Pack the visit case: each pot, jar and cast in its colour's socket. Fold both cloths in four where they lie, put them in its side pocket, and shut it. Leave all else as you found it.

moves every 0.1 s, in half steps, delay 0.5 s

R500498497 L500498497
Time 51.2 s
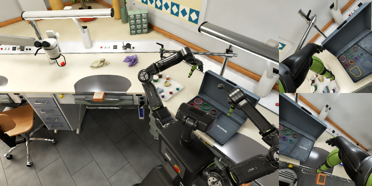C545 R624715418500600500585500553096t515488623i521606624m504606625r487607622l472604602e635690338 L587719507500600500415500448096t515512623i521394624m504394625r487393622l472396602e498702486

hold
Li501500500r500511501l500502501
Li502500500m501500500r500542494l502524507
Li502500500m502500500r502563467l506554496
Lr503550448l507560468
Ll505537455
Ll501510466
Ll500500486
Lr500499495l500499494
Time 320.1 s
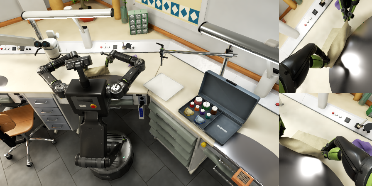C545 R400782628462591486483508598000t518549623i526554627m505538619r490543556l478542551e487739566 L352781617495599487466486407000t514460625i522455624m506449627r490457556l478458551e277745567

hold
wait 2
R500500503 L499500504500498500500
R498504509497500500500 L496504510
R495508517496502499500 L492508517497498500500
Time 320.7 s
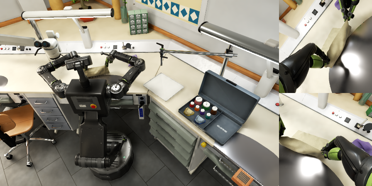C545 R400782628462591486483508598000t518549623i526554627m505538619r490543556l478542551e487739566 L352781617495599487466486407000t514460625i522455624m506449627r490457556l478458551e277745567

R493510523496502499500 L490510526496496502500
R491512525494502500500 L490510529496496502500
R493512523494504500500 L492510527496496502500
R494510524 L490510526496496502500
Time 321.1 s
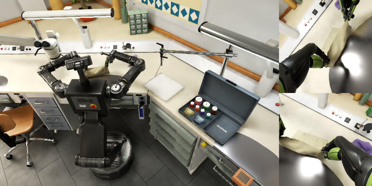C545 R400782628462591485483509598000t518549623i526554627m505538619r490543556l478542551e486740567 L351781618495599487466486407000t514460625i522455624m506449627r490457556l478458551e278745568

R494510524497502500500 L490510526496496502500
R493512523496502499500 L493512526496498502500
R496516523496504499500 L494516524496498502500
R496518523496504499500 L496518523496498502500
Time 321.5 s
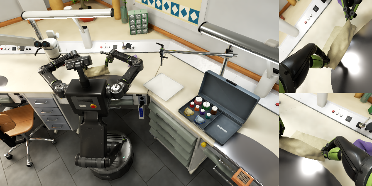C545 R398785634462591482485513598000t518549623i526554627m505538619r490543556l478542551e481741570 L349784624495598483469483407000t514460625i522455624m506449627r490457556l478458551e279746569

R498518523496502499500 L496516523496498502500
R498516523497502500500 L496516523496498502500
R497518521497504500500 L496518523496498502500
R497518521496504499500 L498518523496498502500
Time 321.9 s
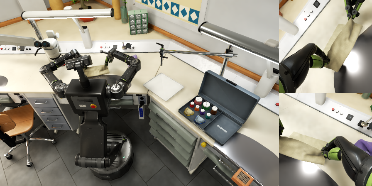C545 R397788639462590480486516598000t518549623i526554627m505538619r490543556l478542551e476743573 L347787630494598479471479407000t514460625i522455624m506449627r490457556l478458551e282747572

R496518523496502499500 L498518523496498502500
R497518524496504502500 L497518521495498503500
R498516523497504500500e469508510 L495516520495498503500
R499512516497502500500e474504509 L497512516
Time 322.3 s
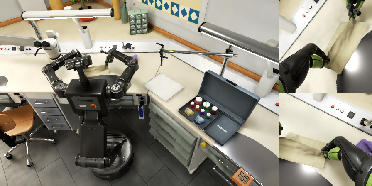C545 R396792645462590478488519597000t518549623i526554627m505538619r490543556l478542551e470746576 L346791635494597476473475407000t514460625i522455624m506449627r490457556l478458551e285749574

R499506507 L499506510
R501504501 L500502503500500500500
hold
L503496497
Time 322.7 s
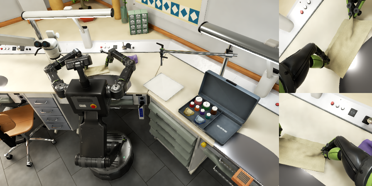C545 R395796650461589475491523597000t518549623i526554627m505538619r490543556l478542551e464748578 L345796640492596471475470408000t514459625i522455624m506449627r490457556l478458551e289750577

hold
hold
hold
hold
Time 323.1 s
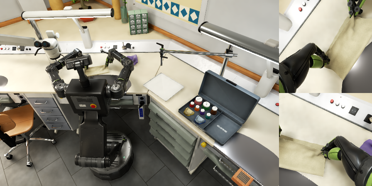C545 R394798652461589475491524597000t518549623i526554627m505538619r490543556l478542551e462749578 L344797642492595470475469408000t514459625i522455624m506449627r490457556l478458551e290750578

hold
hold
hold
hold
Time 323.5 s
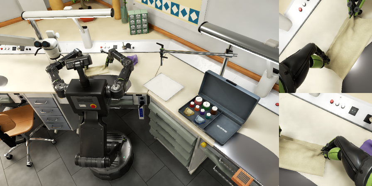C545 R394798652461589475491524597000t518549623i526554627m505538619r490543556l478542551e462749578 L344797642492595470475469408000t514459625i522455624m506449627r490457556l478458551e290750578

hold
hold
hold
hold
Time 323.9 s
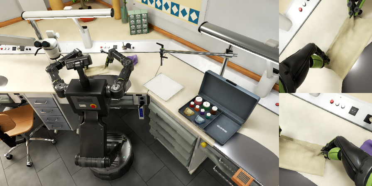C545 R394798652461589475491524597000t518549623i526554627m505538619r490543556l478542551e462749578 L344797642492595470475469408000t514459625i522455624m506449627r490457556l478458551e290750578

hold
hold
hold
hold
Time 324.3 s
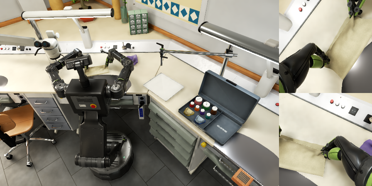C545 R394798652461589475491524597000t518549623i526554627m505538619r490543556l478542551e462749578 L344797642492595470475469408000t514459625i522455624m506449627r490457556l478458551e290750578

hold
hold
hold
hold
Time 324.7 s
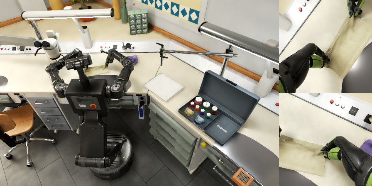C545 R394798652461589475491524597000t518549623i526554627m505538619r490543556l478542551e462749578 L344797642492595470475469408000t514459625i522455624m506449627r490457556l478458551e290750578

hold
hold
hold
hold
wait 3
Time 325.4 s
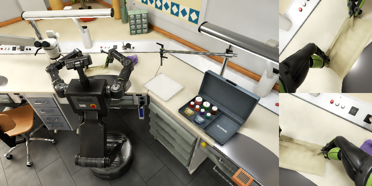C545 R394798652461589475491524597000t518549623i526554627m505538619r490543556l478542551e462749578 L344797642492595470475469408000t514459625i522455624m506449627r490457556l478458551e290750578

hold
hold
hold
hold
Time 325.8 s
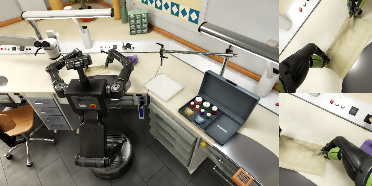C545 R394798652461589475491524597000t518549623i526554627m505538619r490543556l478542551e462749578 L344797642492595470475469408000t514459625i522455624m506449627r490457556l478458551e290750578

hold
hold
hold
hold
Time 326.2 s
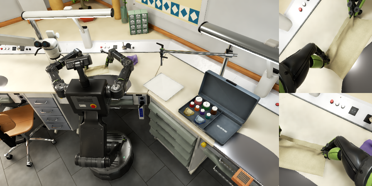C545 R394798652461589475491524597000t518549623i526554627m505538619r490543556l478542551e462749578 L344797642492595470475469408000t514459625i522455624m506449627r490457556l478458551e290750578

hold
hold
hold
hold
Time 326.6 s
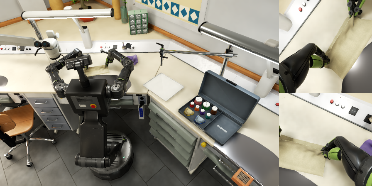C545 R394798652461589475491524597000t518549623i526554627m505538619r490543556l478542551e462749578 L344797642492595470475469408000t514459625i522455624m506449627r490457556l478458551e290750578

hold
hold
hold
hold
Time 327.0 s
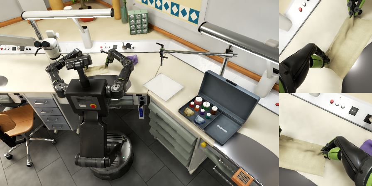C545 R394798652461589475491524597000t518549623i526554627m505538619r490543556l478542551e462749578 L344797642492595470475469408000t514459625i522455624m506449627r490457556l478458551e290750578

hold
hold
hold
hold
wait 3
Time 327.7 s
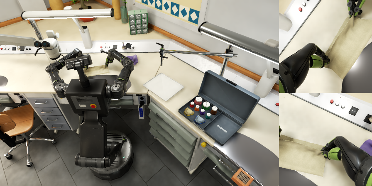C545 R394798652461589475491524597000t518549623i526554627m505538619r490543556l478542551e462749578 L344797642492595470475469408000t514459625i522455624m506449627r490457556l478458551e290750578

hold
hold
hold
hold
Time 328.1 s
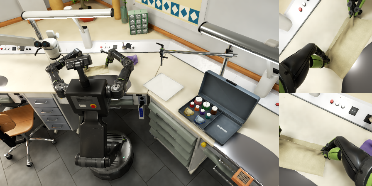C545 R394798652461589475491524597000t518549623i526554627m505538619r490543556l478542551e462749578 L344797642492595470475469408000t514459625i522455624m506449627r490457556l478458551e290750578

hold
hold
hold
Lm497522486
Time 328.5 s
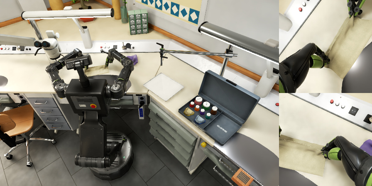C545 R394798652461589475491524597000t518549623i526554627m505538619r490543556l478542551e462749578 L344797642492595470475469408000t514459625i522455624m506449627r490457556l478458551e290750578

hold
hold
hold
hold
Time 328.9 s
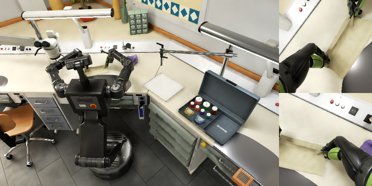C545 R394798652461589475491524597000t518549623i526554627m505538619r490543556l478542551e462749578 L344797642492595470475469408000t514459625i522455624m506449627r490457556l478458551e290750578

hold
hold
hold
hold
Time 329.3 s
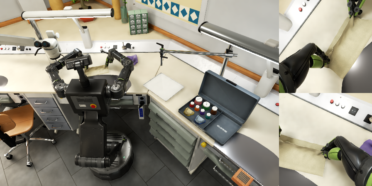C545 R394798652461589475491524597000t518549623i526554627m505538619r490543556l478542551e462749578 L344797642492595470475469408000t514459625i522455624m507449627r490457556l478458551e290750578

hold
hold
hold
hold
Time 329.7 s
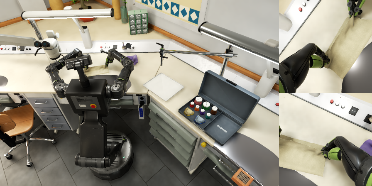C545 R394798652461589475491524597000t518549623i526554627m505538619r490543556l478542551e462749578 L344797642492595470475470408000t514459625i522455624m507449627r490457556l478458551e290750578

R501502501 L500504503
R500508506 L499510507
R499512507 L500512508
R500510508 L500510508
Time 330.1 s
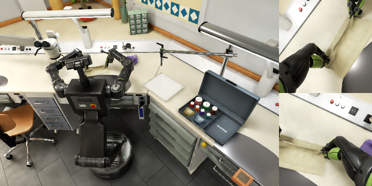C545 R394798652461589475491524597000t518549623i526554627m505538619r490543556l478542551e462749578 L344797642492595470475470408000t514459625i522455624m507449627r490457556l478458551e290750578

R500508508 L499510507
R499508507 L499510507
R500506503
hold
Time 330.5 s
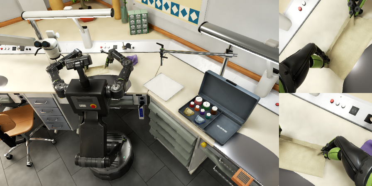C545 R394800654461589475491524597000t518549623i526554627m505538619r490543556l478542551e460750579 L344799644492595470475469408000t514459625i522455624m507449627r490457556l478458551e291751578

hold
hold
hold
L501498499
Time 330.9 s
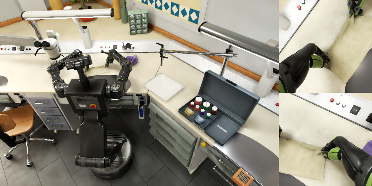C545 R394802656461589474491524597000t518549623i526554627m505538619r490543556l478542551e457752579 L344802646492595470475469408000t514459625i522455624m507449627r490457556l478458551e292752579

hold
R503496497
L504498498
hold
L503498497
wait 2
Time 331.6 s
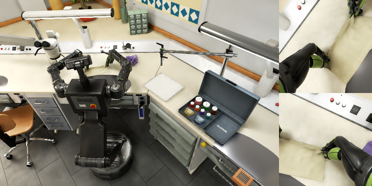C545 R394802656461589475491524597000t518549623i526554627m505538619r490543556l478542551e457752579 L344802646492595470475470408000t514459625i522455624m507449627r490457556l478458551e292752579

hold
hold
hold
hold
R501496499506502500500t502527485i493479491m500497498r500500501l500500501 L500496500506500500500t505465482i497512494m497519488r499500501
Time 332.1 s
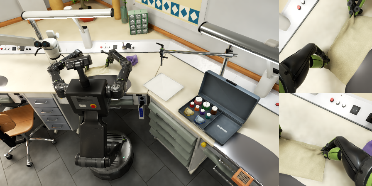C545 R394802656461589475491524597000t518549623i526554627m505538619r490543556l478542551e457752579 L344802646492595470475470408000t514459625i522455624m507449627r490457556l478458551e292752579

R503496500511502499500t500513493i496489496m500505502r500498503l501498502 L500496500513500498500t503478491i499504498m499511493r500502503l501502502
R501496501516500501500t498487500i499506499m501518504r500499505l501498505 L497496500517500496500t501504498i502486501m499492497r500502505l501502506
R499496501517500502500t498489501i499503499m501517506r500499505l501498507 L496496502517498496500t500502499i502491502m499497498r500502508l500501505
R499496501518500500500t498476501i499513499m502528506r500499504l500499506 L496496504517498496500t500516500i502480501m498486498l500501503
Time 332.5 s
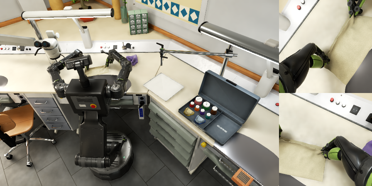C545 R394802656461589475491524597000t518549623i526554627m505538619r490543556l478542551e457752579 L344802646492595470475469408000t514459625i522455624m507449627r490457556l478458551e292752579

R500496503520498499500t498479501i498513497r500500502 L496498504518500495500t500516501i500485500m499487500r500500504l500500502
R500498506518498498500t499488501i499508499m500511501r500500502 L495498506517500496500t500511500i500490499m500490500r500500502
R499498510515500498500t500498500i500502500r500500502l500500501 L495498509514500496500l500500502
R499500516514500496500m500499500r500500502 L492500515514500496500m501500500
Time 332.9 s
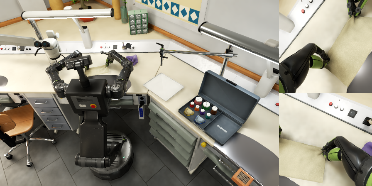C545 R394802657461591484492514599000t517543623i525558626m505550622r490541561l479539556e461751578 L343801647495598481475480405000t515460624i524446625m507444625r490460562l479460556e288753576

R498500520514500496500r500500502e486498504 L490502518514500496500e491504492
R498500523515500498500r500499501 L487500521514500496500l501500501e493502493
R498496523515502498500r500499501 L488496522513500498500e496502496
R498494520513502498500 L490494520510500498500
